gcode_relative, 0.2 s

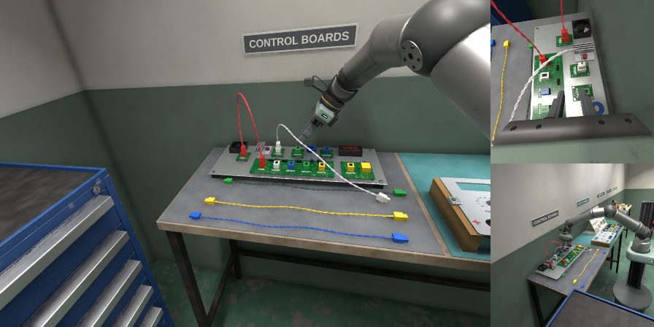R 427 -587 99, 59 1 -81, -2 -100 -3, 29. Base. Camera 384 162 438, 27 -83 -49, -96 -25 -10

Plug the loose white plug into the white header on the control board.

G91 G1 X-35.4 Y23.6 Z2.8 A2.2 B11.0 C-1.5 S25.2
